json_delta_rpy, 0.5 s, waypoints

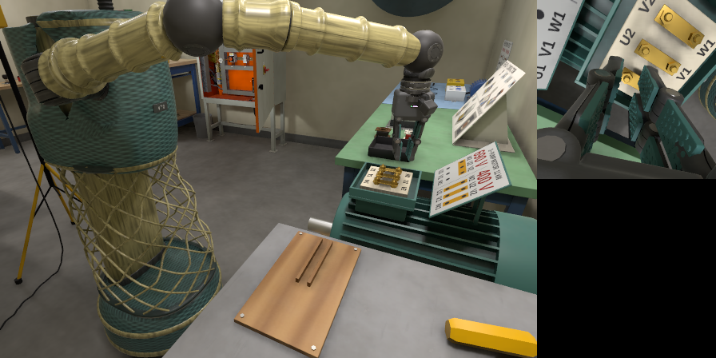R 949 63 130, 1 -1 -100, -97 -24 0, 19. Base. Camera 978 -737 420, -42 79 -44, 89 45 -3

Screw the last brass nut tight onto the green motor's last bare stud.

{"arm": {"position": {"x": 23.4, "y": -31.3, "z": 48.8}, "rotation": {"roll": 0.1, "pitch": 0.3, "yaw": 49.4}, "grip": 0.90}}
